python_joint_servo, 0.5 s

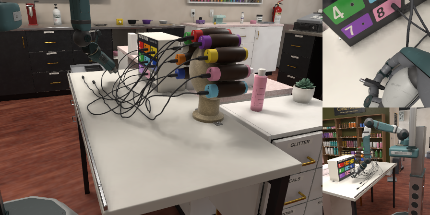R joints -30 64 116 -39 98, 494 286 59, 20 80 -57, 65 -54 -54, 1, tips 19 35 106, 19 56 108, 6 44 63. Torso joints 787. Camera 254 -1036 370, 34 87 -36, 93 -36 2
arm.servo_j([-0.522, 1.119, 2.030, -0.689, 1.712])
arm.gripper.move(0.001)
arm.move_thumb(0.019, 0.035, 0.106)
arm.move_index(0.019, 0.056, 0.108)
arm.move_middle(0.006, 0.044, 0.063)
torso.move(0.787)

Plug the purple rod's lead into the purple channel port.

arm.servo_j([-0.464, 1.104, 1.921, -0.434, 2.025])
arm.gripper.move(0.000)
arm.move_thumb(0.019, 0.045, 0.100)
arm.move_index(0.021, 0.045, 0.101)
